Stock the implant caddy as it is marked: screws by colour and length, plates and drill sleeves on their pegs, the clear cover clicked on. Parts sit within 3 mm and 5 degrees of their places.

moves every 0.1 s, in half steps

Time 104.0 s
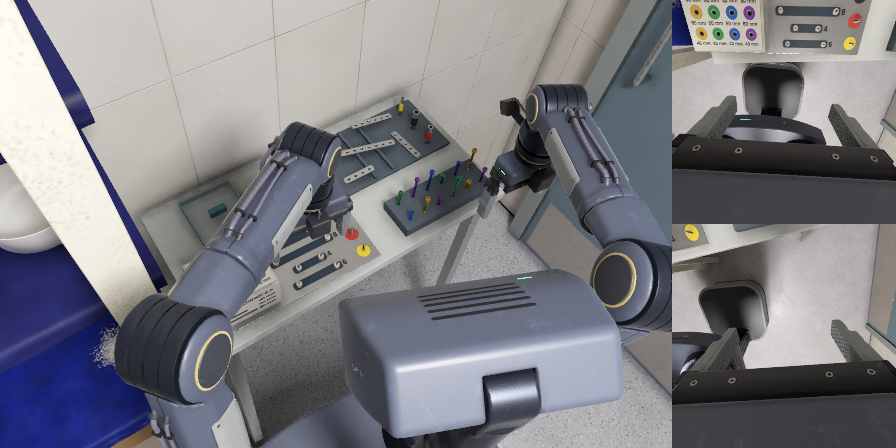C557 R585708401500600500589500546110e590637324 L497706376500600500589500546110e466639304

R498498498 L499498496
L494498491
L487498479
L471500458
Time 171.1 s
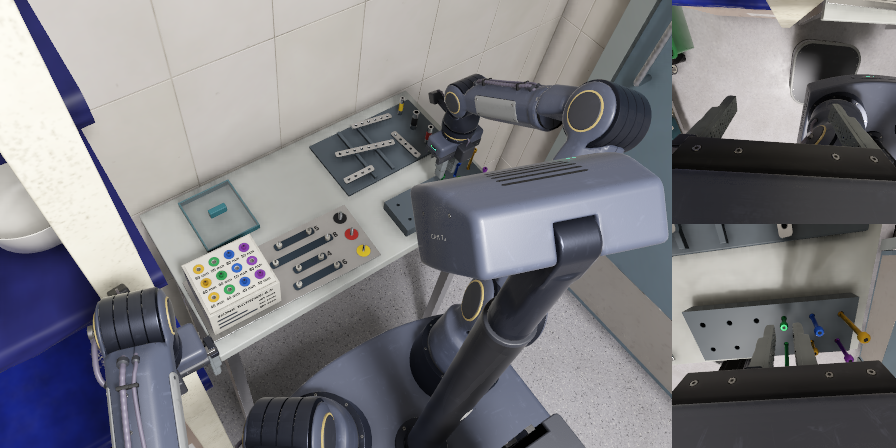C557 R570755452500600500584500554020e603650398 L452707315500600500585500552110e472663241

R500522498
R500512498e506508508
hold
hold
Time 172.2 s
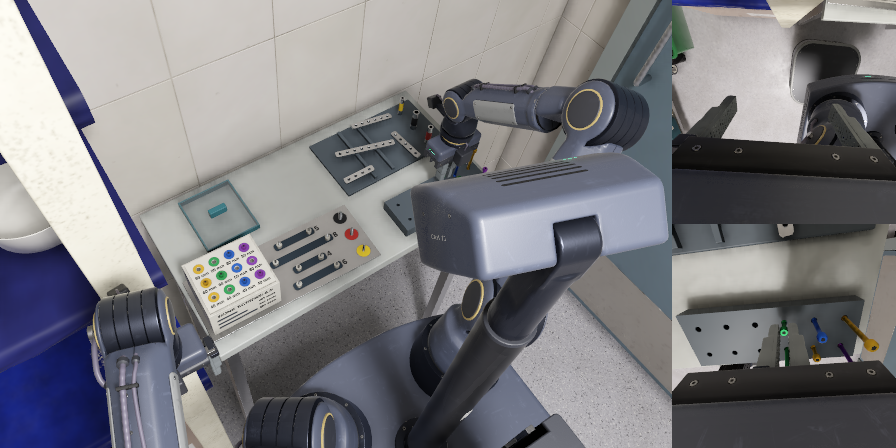C557 R570757453500600500584500554009e604651400 L452707315500600500585500552110e472663241

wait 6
R502500499
hold
hold
hold
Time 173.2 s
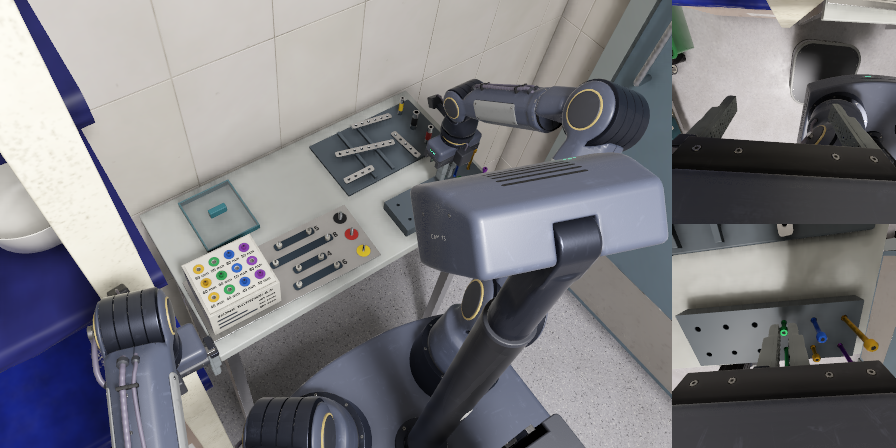C557 R570757453500600500584500554009e604651400 L452707315500600500585500552110e472663241

R500484498
R500466498
R499446498
R491436494
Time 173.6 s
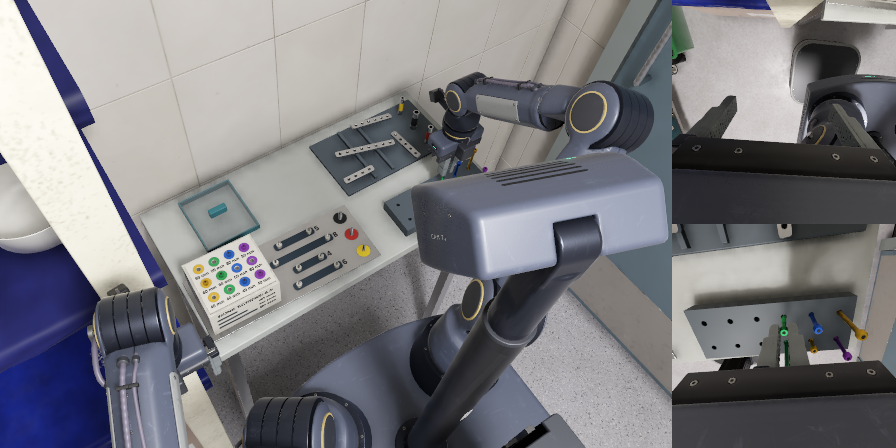C557 R570751452500600500584500554009e604649396 L452707315500600500585500552110e472663241

R470446478
R444464459
R416478440
R399482425
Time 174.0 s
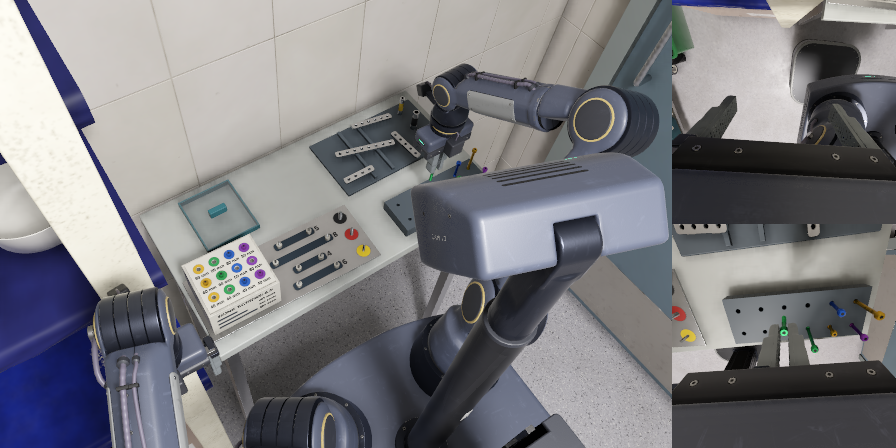C557 R559742445500600500584500554009e601645391 L452707315500600500585500552110e472663241

R393484419
R389484418
R389486418
R390484421e463506526
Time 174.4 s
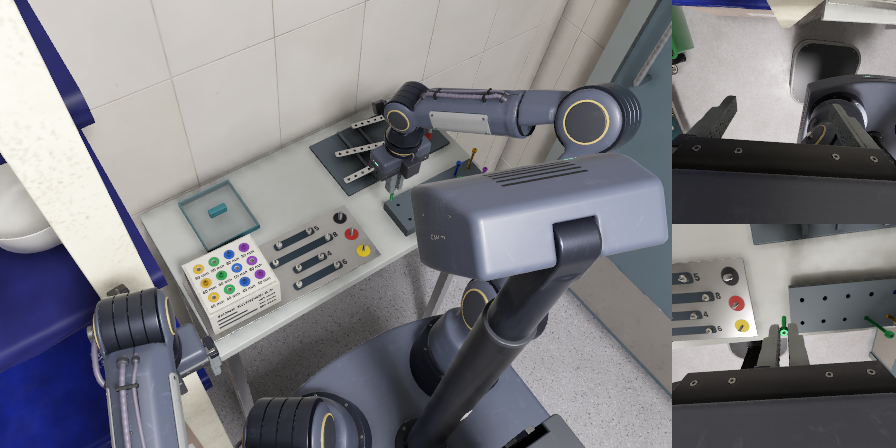C557 R536739428501600500584499554009e595644392 L452707315500600500585500552110e472663241

R390484421
R392486421500502502500
R391484419
R392484421
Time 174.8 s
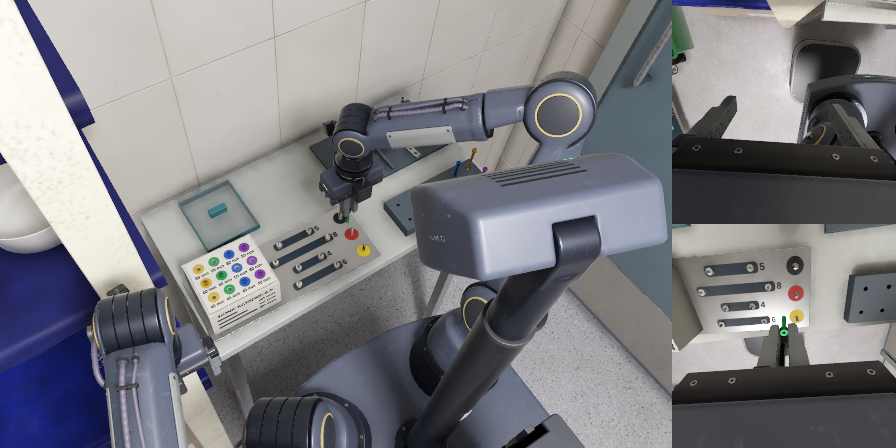C557 R513736412500600500585500553009e583646398 L452707315500600500585500552110e472663241

R390484421
R392486421
R392486421e403520507
R392486421e397524499
